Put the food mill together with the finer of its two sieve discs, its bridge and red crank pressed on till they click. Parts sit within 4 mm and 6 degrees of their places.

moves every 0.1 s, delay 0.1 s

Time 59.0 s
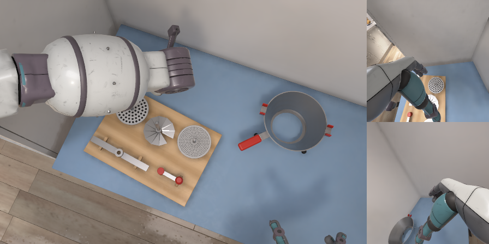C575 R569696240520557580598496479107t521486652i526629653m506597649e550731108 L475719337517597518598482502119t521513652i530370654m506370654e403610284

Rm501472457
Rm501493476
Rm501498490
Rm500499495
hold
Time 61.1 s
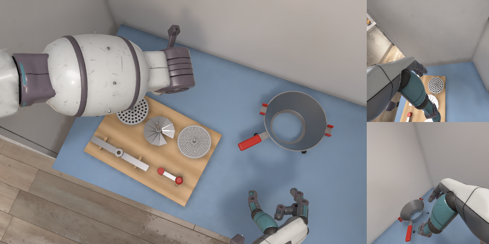C575 R555710262501567575599491507051t522506654i522601655m508554593e560702112 L475719337517597518598482502119t521513652i530370654m506370654e403610284

R490510515498493501500t500510500i501490500e501529517
R490510514498494500500t500510500i501489500e500533518
R489510514498494499500t500510500i501494500e500530518
R483515521496491499500t500510500i500495500e500533526
R476523530494486499500t500511500e499537535
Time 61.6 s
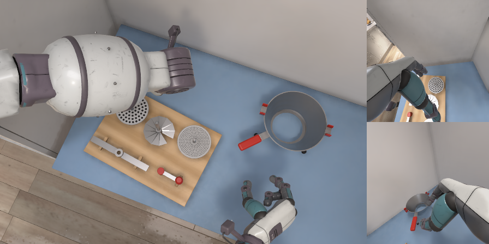C575 R550716270493570571598491518027t522522654i523585655m508554593e561713121 L475719337517597518598482502119t521514652i530370654m506370654e403610284

R471529537493483498500t500503499i500493499e496544543
R469532538492482498500i500499500e494543544
R468533536492482498500t500502500e493535542
R468533534492482498500t500505499i500496499e494526539
R467533532492482498500t501516497i502484496m500500497e494521537
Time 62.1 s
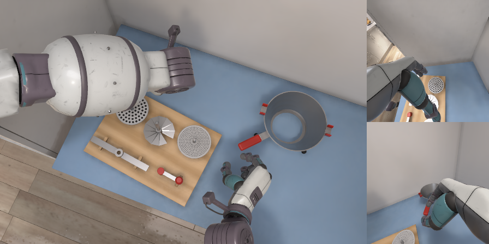C575 R535730287478579557589492545018t522530653i523582655m508554593e560733142 L475719337517597518598482502119t521513652i530370654m506370654e403610284

R468534531492481498500t499500500i500502500m500501500
R470534528492481498500t499497501m500500501
R473535525492482498500
R480536518494486499500
R488539511
